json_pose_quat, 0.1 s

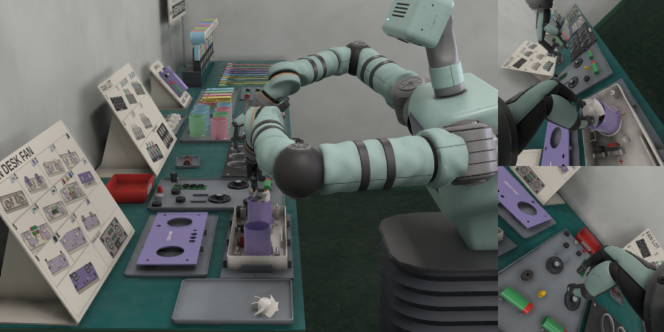R 522 -293 132, 0 0 -100, 100 0 0, 15, tips 13 20 104, 13 59 105, 5 37 62. L 487 -64 96, -2 0 -100, -34 94 0, 10, tips 13 -24 105, 12 -56 105, 6 -37 59. Base. Camera 440 1458 618, 4 -96 -29, -100 -4 -1
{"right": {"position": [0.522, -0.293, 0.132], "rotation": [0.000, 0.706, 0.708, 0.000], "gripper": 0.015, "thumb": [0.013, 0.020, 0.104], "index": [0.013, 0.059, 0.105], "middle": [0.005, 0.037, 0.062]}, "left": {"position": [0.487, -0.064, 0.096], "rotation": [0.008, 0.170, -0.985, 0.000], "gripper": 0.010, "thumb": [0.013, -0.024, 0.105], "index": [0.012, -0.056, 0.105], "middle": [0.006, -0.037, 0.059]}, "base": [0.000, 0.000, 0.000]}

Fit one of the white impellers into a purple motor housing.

{"left": {"position": [0.486, -0.064, 0.093], "gripper": 0.000, "thumb": [0.013, -0.026, 0.104], "index": [0.013, -0.052, 0.105], "middle": [0.005, -0.037, 0.059]}}
